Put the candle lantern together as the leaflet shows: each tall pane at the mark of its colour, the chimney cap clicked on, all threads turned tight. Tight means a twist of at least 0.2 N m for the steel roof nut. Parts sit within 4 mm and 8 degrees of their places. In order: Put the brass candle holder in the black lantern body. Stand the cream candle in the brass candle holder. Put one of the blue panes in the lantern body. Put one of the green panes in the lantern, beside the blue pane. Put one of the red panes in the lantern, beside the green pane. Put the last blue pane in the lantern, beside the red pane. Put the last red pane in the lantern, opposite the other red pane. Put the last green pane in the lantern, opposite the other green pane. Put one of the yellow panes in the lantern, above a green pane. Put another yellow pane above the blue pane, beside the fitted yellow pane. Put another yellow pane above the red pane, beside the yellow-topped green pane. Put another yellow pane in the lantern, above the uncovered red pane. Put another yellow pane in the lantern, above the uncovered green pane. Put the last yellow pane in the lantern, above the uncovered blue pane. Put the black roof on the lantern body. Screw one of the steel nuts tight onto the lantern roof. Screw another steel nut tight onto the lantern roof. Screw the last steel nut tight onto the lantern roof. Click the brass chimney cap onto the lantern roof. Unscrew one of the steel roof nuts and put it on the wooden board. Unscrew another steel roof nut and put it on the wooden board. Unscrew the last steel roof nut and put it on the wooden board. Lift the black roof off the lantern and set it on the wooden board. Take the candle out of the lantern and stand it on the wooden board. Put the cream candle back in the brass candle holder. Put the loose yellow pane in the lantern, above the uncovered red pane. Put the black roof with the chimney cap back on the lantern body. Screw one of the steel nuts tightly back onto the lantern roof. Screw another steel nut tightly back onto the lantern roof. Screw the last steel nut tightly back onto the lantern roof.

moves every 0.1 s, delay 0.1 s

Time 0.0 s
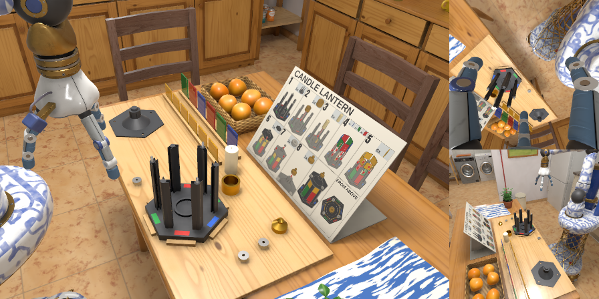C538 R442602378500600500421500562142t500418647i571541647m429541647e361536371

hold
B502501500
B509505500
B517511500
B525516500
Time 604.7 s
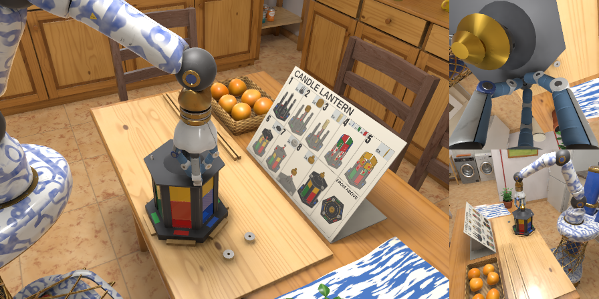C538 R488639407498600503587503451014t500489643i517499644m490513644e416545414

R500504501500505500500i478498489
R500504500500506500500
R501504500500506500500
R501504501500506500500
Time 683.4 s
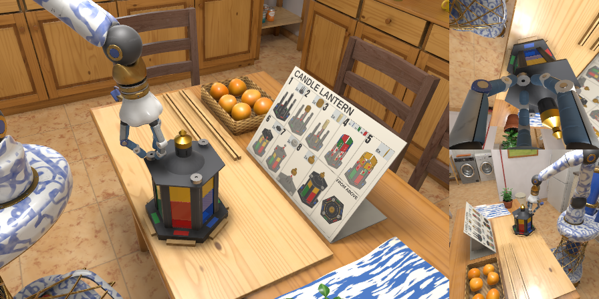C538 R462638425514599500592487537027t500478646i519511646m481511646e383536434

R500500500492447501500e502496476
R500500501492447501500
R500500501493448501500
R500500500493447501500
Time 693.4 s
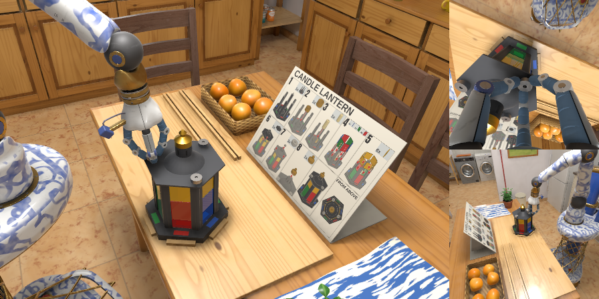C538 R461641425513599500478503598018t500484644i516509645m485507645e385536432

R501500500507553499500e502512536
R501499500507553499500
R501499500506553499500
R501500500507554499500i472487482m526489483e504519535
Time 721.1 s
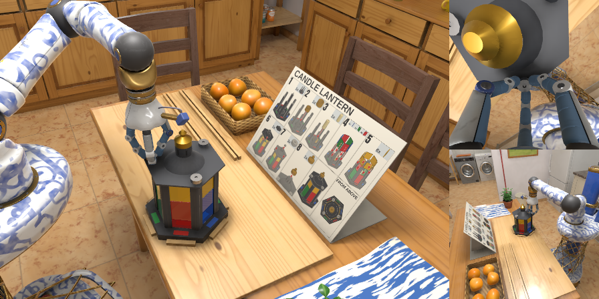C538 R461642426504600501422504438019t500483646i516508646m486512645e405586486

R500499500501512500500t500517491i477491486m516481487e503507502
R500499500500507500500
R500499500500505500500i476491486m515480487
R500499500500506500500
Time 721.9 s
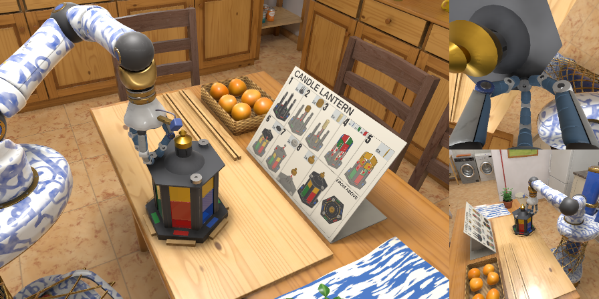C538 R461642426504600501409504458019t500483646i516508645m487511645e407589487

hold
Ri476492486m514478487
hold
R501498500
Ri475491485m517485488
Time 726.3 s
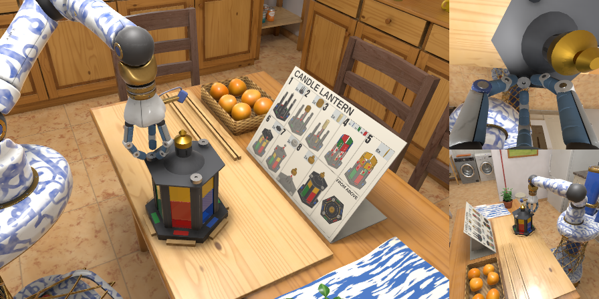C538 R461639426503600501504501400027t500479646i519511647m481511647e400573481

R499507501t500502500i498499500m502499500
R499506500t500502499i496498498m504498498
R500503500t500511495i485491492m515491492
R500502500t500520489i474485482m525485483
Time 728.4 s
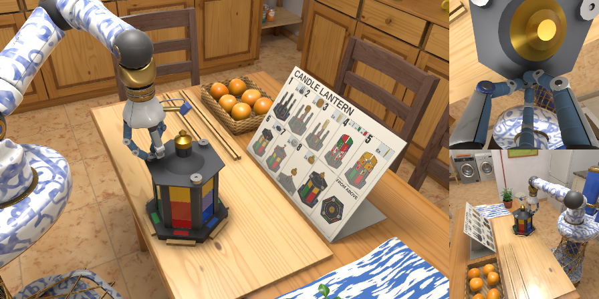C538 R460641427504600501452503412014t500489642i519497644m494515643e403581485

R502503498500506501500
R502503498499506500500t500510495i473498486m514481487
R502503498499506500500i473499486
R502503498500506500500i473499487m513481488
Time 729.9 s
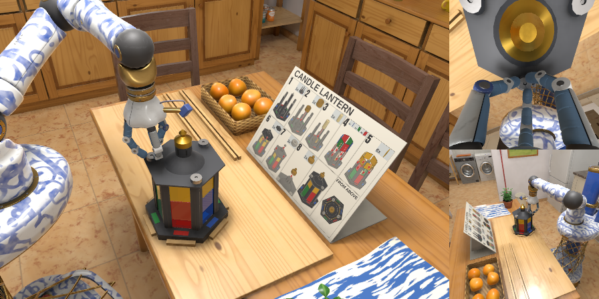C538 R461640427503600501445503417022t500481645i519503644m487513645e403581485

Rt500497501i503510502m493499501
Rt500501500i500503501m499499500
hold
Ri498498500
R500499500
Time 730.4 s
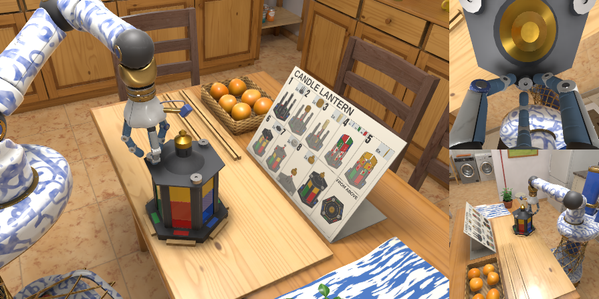C538 R461640427503600501445502417033t500476647i521513647m479512647e403581485

R500496500
R500495500500493499500
R500497499499477498500
R500499499498465499500e493486495
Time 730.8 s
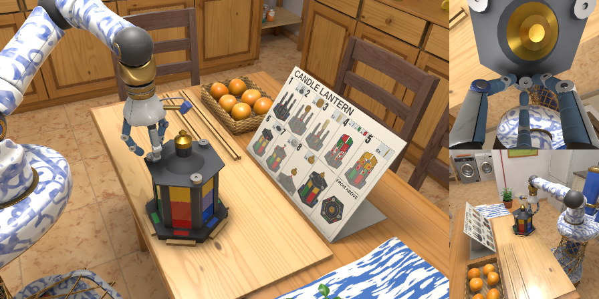C538 R461639427504600501453503412032t500476647i520512647m479512647e402580485

R501500500498461502500
R501501501498468503500
R500500500499484501500
hold
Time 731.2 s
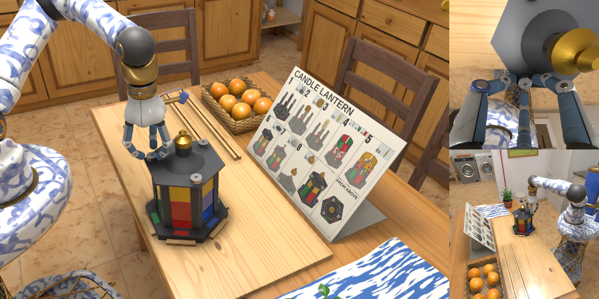C538 R461639427502600500501500400032t500476647i520512647m479512647e400573482

hold
hold
hold
R501503499
R501507498t500503500i497498500m503498500
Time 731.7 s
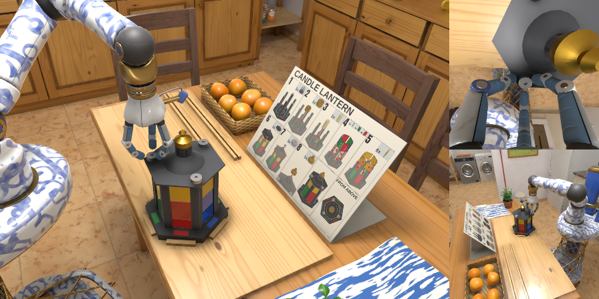C538 R461639427503600500502500400032t500476647i520512647m479512647e400573481

R500506499t500505500i495496500m504497500
R500504500t500505500m504497500
Rt500501499i498499499m501499499
Rt500506497i492495495m507496496
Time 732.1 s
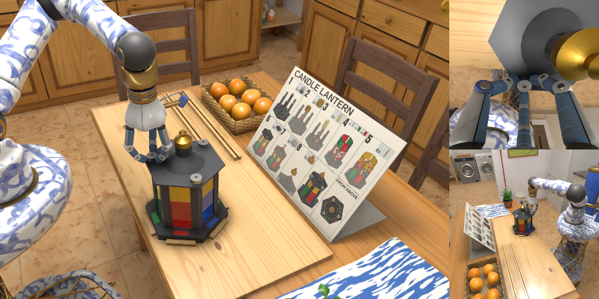C538 R461642426503600500502500400023t500481647i517510647m482510647e401573481

Rt500509496i488493493m511494494
R500500500500501500500
R500499500500506500500t500511495i485492492m515492493e502506502
R500499500501512500500t500513493i481490489m518490490
R500499500501515500500t500514493i480490488m519489489
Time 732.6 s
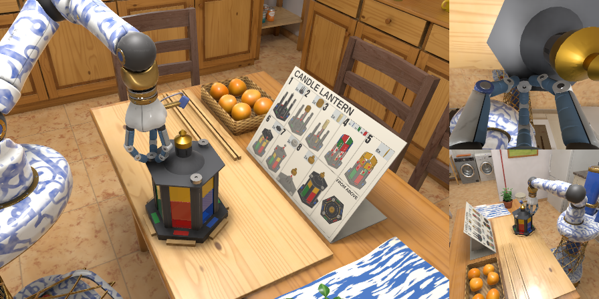C538 R461642426503600500498500400020t500483646i516508646m484509645e401574482

R500499500500516500500i479491488m518488489
R500499500500516500500i478492488m518487488
R500499500501516500500t500515492i475492486m519484487
R500499500501516500500t500517491i473492484m521482485e504509504
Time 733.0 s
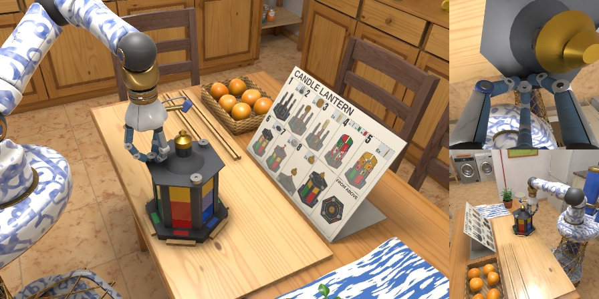C538 R461642426502600500475501403019t500484645i517505646m486512645e402577483

R499499500500515499500i471493484m521480484
R499499500500511500500i471495484m520479484
R499499500500507500500i471497484m518478484
R500499499500506500500i471499485m516477486
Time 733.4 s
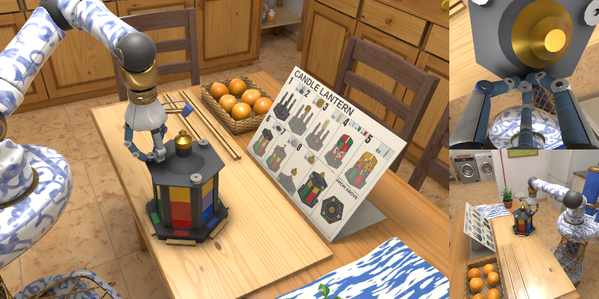C538 R461642427503600501455502411018t500484645i517503645m488513645e403580484

R500499500500506500500t500516492i471500485m515477486
R500499500500506500500i471501486m514476487
R500500500500498500500
Rt501516492i470502486m514474486
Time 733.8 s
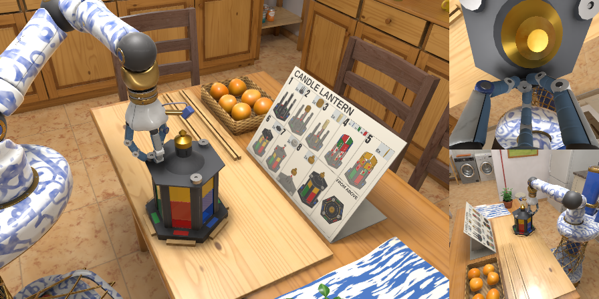C538 R461642426503600500448502414019t500484645i517503645m488514645e404581485

hold
Rt501516491i471502485m514474485
hold
R500500500500500500500t501517491i480490487m513475485
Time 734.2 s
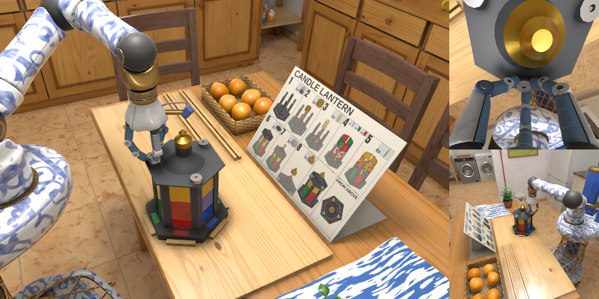C538 R461642426503600500452502412019t500483646i510514645m487512645e404581484

Rt501517491i486486490m513475486
Ri505486501
Rt501517491i504485500m516493492
R502500498t500516492i503484499m514508498
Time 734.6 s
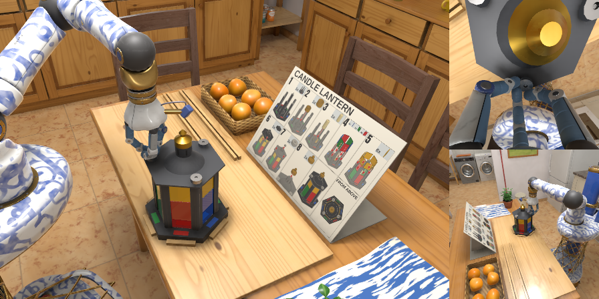C538 R461642427502600501453502412014t500485645i491513636m491489637e403580485

hold
Rt500514493i501488499m510505498
R502500498t500505497i509493503m502509502
R502500498500501500500t500496500i520499508m491514507
Rt500491501i526503509m485518508
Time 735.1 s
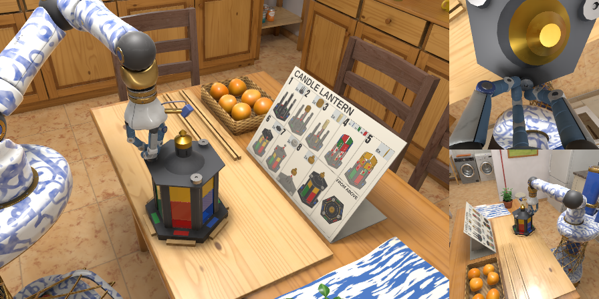C538 R461642427502600501452502412014t500485645i492514637m491490638e403580484

Rt500490502i530503511m483520509
Rt500494501i530502509m487517506
Rt500499500i524500506m498510502
Ri508495501m503503500
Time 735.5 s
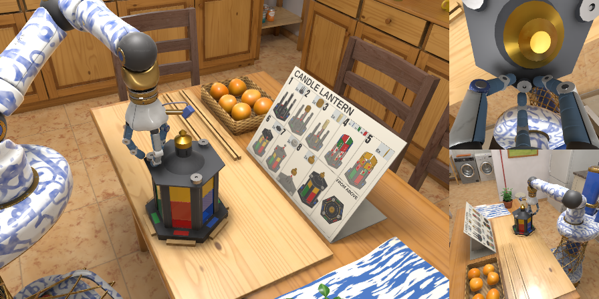C538 R461642426502600501451502413037t500475647i521517647m475511647e404580484

Rt500501500i501495500
Ri496495499
Ri495496499m502499500
Ri495498499
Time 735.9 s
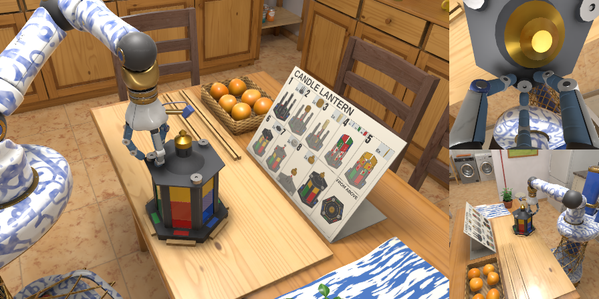C538 R461642426502600501452502413035t500476647i525512647m479512647e404580484

R500499500i497500499
R500496500i498501500
R500494500500492499500
R500493500499478497500
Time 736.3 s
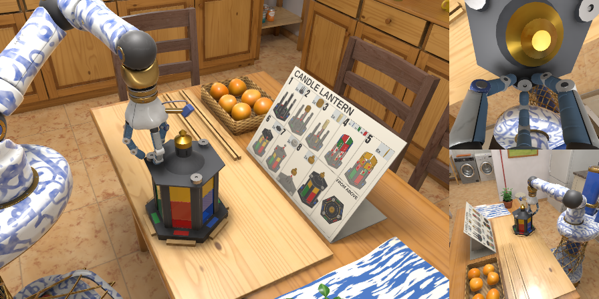C538 R461641426502600501453502412031t500476647i521511647m480512647e404580484

R500495499499469498500e491485495
R501498500499467501500e496485492
R501499500499474502500
R500499500500488501500
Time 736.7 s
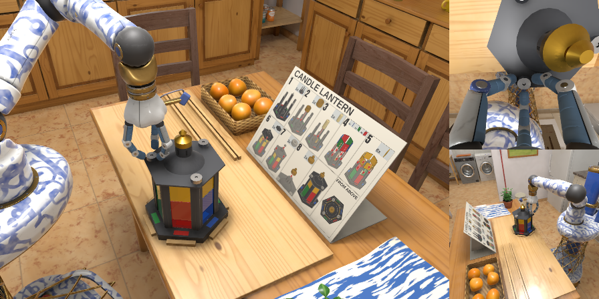C538 R462639426504600501496501400031t500476647i521511647m480512647e401574482

R500500500500497500500
hold
hold
hold
R499503500
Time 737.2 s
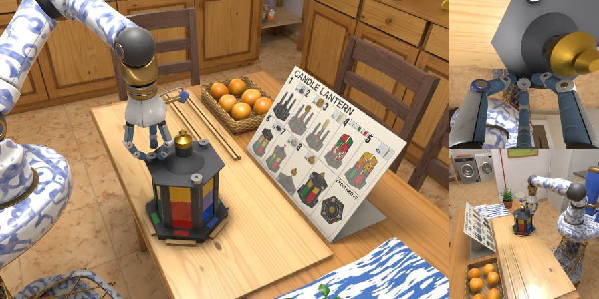C538 R461639426503600501502501400031t500476647i521511647m480512647e400572480

R498506500t500503500i497499500m503498500
R499506500t500505500i495498500m505497500
R500504500t500505500i495497500
R500502500t500503499i496498498m504498498
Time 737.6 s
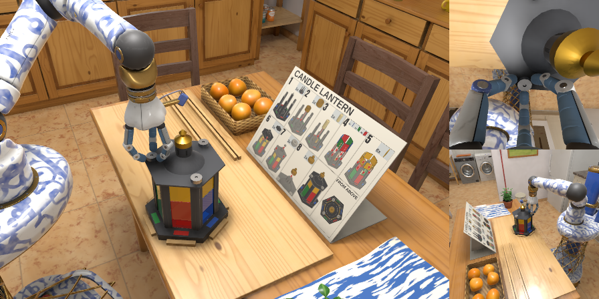C538 R461641426503600501502501400027t500479647i519511647m482511647e400572481

Rt500509496i487492493m513492493
Ri488493493
R500500501500501500500t500510496i486492493m514492493
R500499501500507500500t500511495i484492491m516491491
R500499500501513500500t500512494i483491490m517490490e503508504
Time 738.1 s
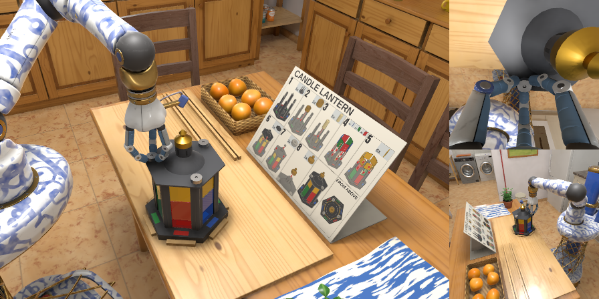C538 R461642426503600501501501400020t500483646i516508646m484509646e400573481

R500500500501515500500t500511495i483492491
R500499500501515500500t500509496i484494492m514490492
R500499500501515500500i483495492m514489492
R500499500500516500500t500511494i480495490m515486490
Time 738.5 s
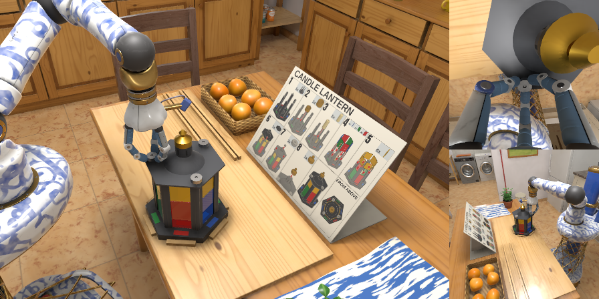C538 R461642426503600502480502402019t500484645i517506646m486511646e402576482

R500499500500516500500t500513493i478495488m517484488
R500499500501516500500t500514492i475495487m518482487
R500499500501516500500i474496487m518480487e504509504
R500499500500515500500t500514492i473497486m518478485
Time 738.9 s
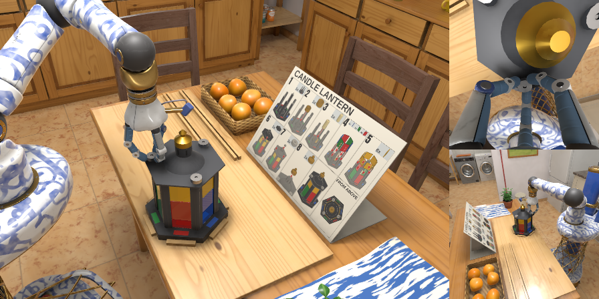C538 R461642427503600502458503410019t500484645i517504645m487513646e403578483

R499499500500511500500t500515492i473499486m517477485
R499499500501507500500i472501487m515475486
R500500500500500500500i471502486
Ri471503486m514473485
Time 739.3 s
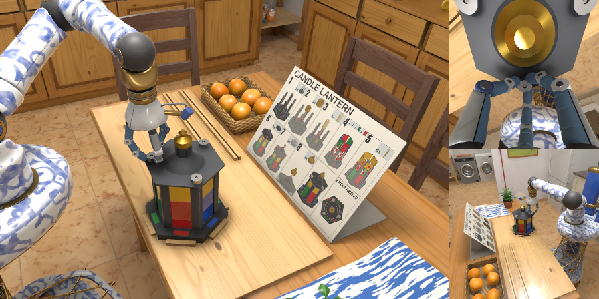C538 R461642427503600502443503418019t500484645i518502645m488514645e404581484

hold
Rt501515492i471504486m514472485
hold
Rt501513493i473501487m515475486
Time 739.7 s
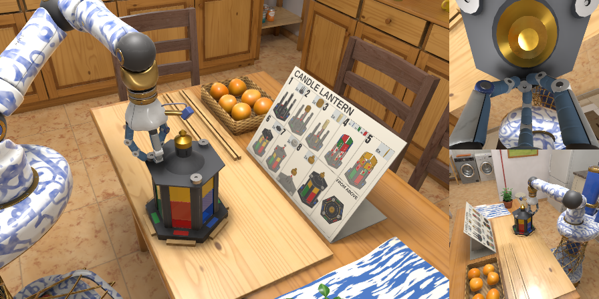C538 R461642426503600501446503416019t500484645i517503645m488514645e404581484

Rt500506497i488499495m508490495
R499499500t500500499i500499500m500501500
Rt500499500i501500500m499501500
R500499500t500499500i501502500m498500500
Rt500498500i501502500m497500500
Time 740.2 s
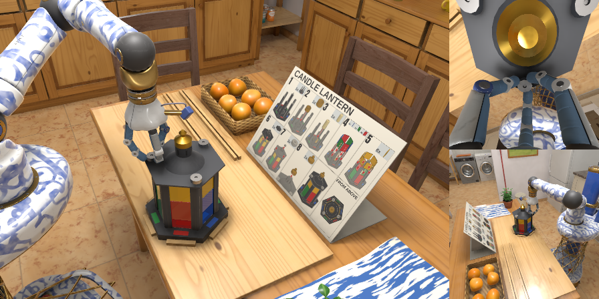C538 R461642427503600501445503416023t500482645i520503646m487516646e404581484

Ri500502500
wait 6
R500498500
R500496500500499500500
R500494500500488499500
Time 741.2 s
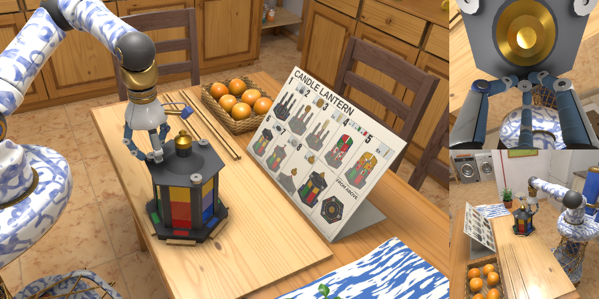C538 R461641427503600501445503417026t500480645i520505646m485516646e404581484

R500494500499472498500i501501500m499500500
R500496500498463499500t500498501i500504500m497498500e492484494
R501498500498461501500i500505500m496497500e495486493
R501499500498472502500t500497502i500505501m497497501
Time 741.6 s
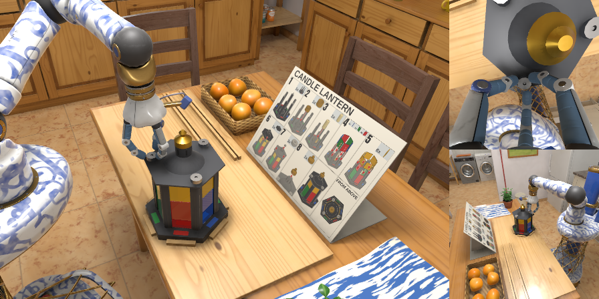C538 R461639427505600502478503402027t500480645i520506646m484515646e401575482

R500500500499489501500t500498501m498498501
hold
Ri500501500m499499500
hold
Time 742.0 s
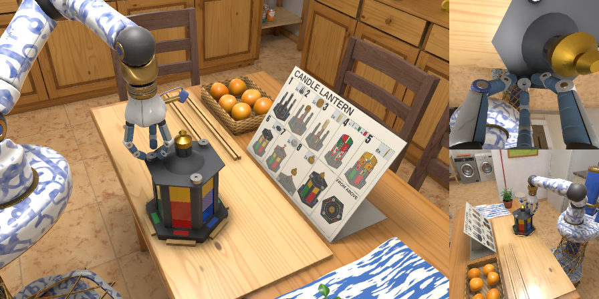C538 R461639427503600501503501400030t500477647i520511647m480512647e400572481

hold
R499502500
R498505500t500503500i497499500m503499500
R499506500t500505500i496498500m504497500
R500504500t500505500i496498500m504497500
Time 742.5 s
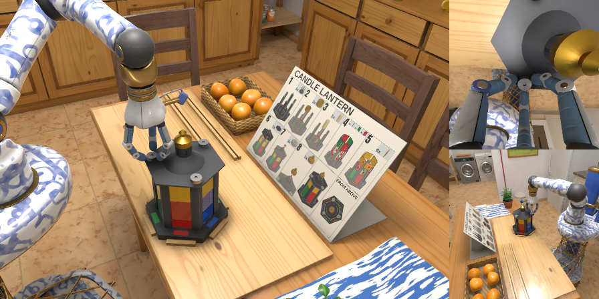C538 R461640427503600501502501400028t500478647i519511647m481511647e400573481

Rt500503499i496498499m504498499
Rt500509496i488493494m513493494
Rt500512494i484491491m517491491
R500500500500501500500t500511495i485492492m515491492
R500500500500506500500i486493493m514492492
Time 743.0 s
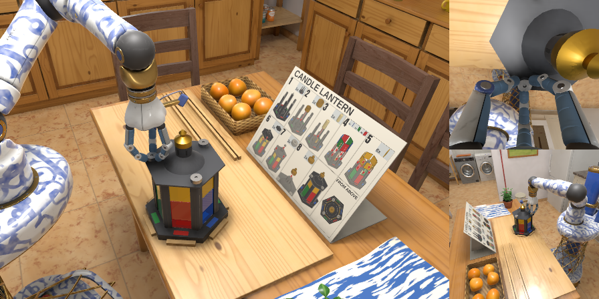C538 R461641427503600501502501400020t500483646i516509646m484509646e400573481

R500500500501512500500t500509496i487493493
R500499500501515500500
R500499500500516500500i486494493m513491493
R500500500500516500500
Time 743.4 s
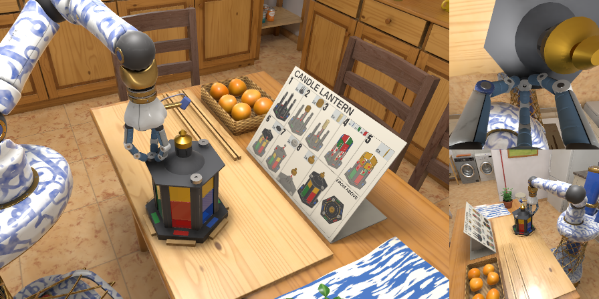C538 R461641426503600501484501401019t500483646i517507646m485510646e401575482

R500500500501515500500i484497493m511489493e504509504
R500499500501515500500t500510495i481497491m512487491
R500499500500516500500t500512494i479498490m514485490
R500500500501516500500t500513493i477498489m515482488
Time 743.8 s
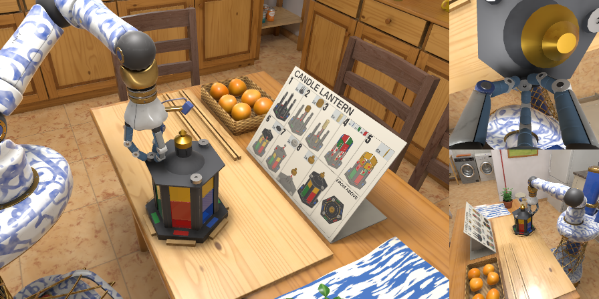C538 R461641427503600501461502408019t500484645i517505646m486512646e402578483

R499499500501515500500
R499499500500511500500i475500489m514479488
R499500500500508500500t500514493i474501488m514477487
R499499500500506500500i474503488m513476487
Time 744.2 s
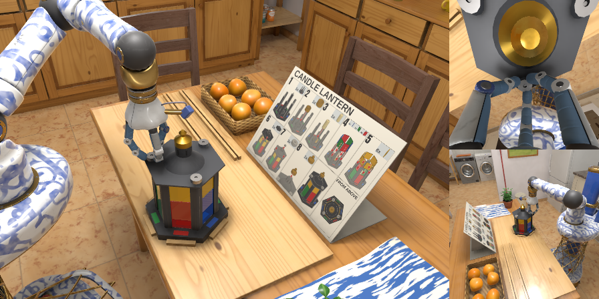C538 R461641427503600501445502417019t500484645i518503645m488514646e403580484

R500500500500498500500
Ri473504488m512474487
hold
Rt501514493i473505488m512473486
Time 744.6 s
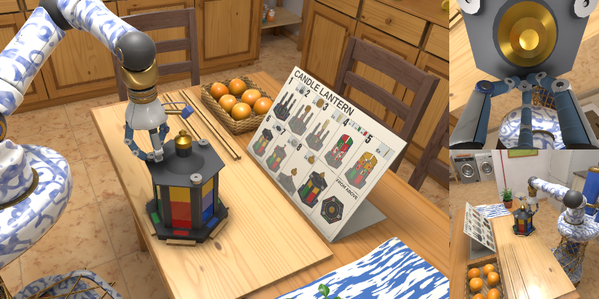C538 R461641426503600501446502416019t500484645i517504645m487514646e403580484

hold
Rt501510496i481499492m512483491
R499499501t500503499i494500498m503494498
R500499501t500500499i504495500m500501500
R500500501500501500500t500500499m498502500
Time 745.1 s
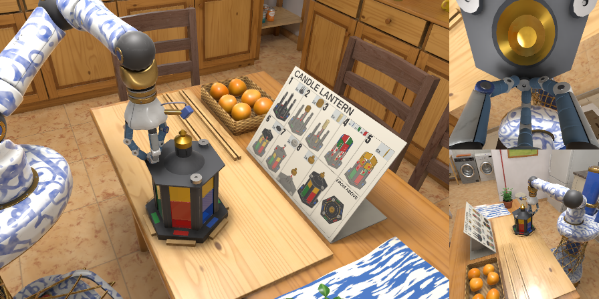C538 R461641426503600501446502416020t500482646i513511646m487513646e403580484

Rt500499499i503497499
Ri502498499m497501500
Rt500499500i502497499
Ri502496500
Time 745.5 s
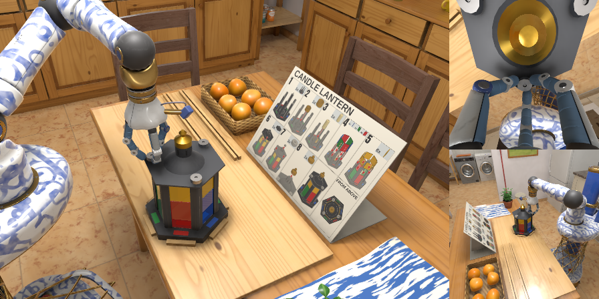C538 R461641427503600501445502416024t500481645i518509646m485515646e403580484

Ri502496500
hold
Ri500499500
Ri499501500
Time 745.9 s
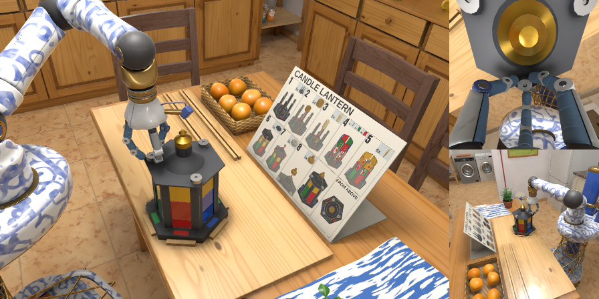C538 R461641427503600501445502416026t500481645i521506646m484515646e403580484

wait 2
R500498500
R500494500
R500488500
R500477500t500498500i500502500m499498500
R501467500t500498501i500504501m498497501e497490495
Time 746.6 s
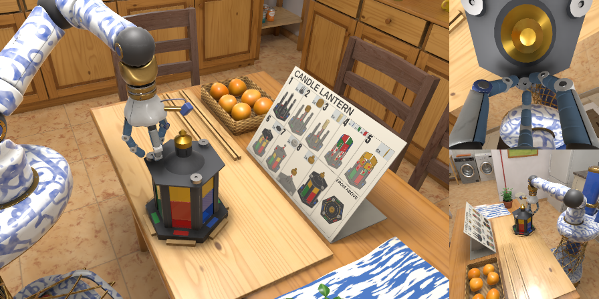C538 R461638427503600501445502416026t500481645i520506646m484515646e403579484

R501460501t500497501i500504501m497497501e498488493
R501455501i500503501e498484491
R500452500i500502500e498482489
R500453500e493476484
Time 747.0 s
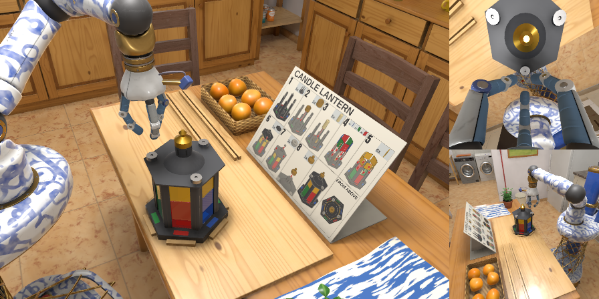C538 R461621427503600500445502416029t500478646i520510646m481512647e401573481

R500458500i500501500e487469479
R500465500e485469479
R500476500e491480485
R501486500
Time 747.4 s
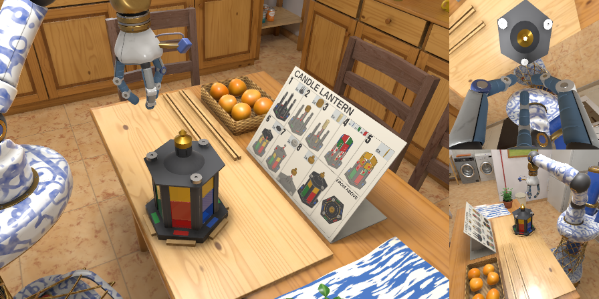C538 R461603426503600500445502417029t500477646i520511646m481512647e396561473

R501493501
R500498500
hold
hold
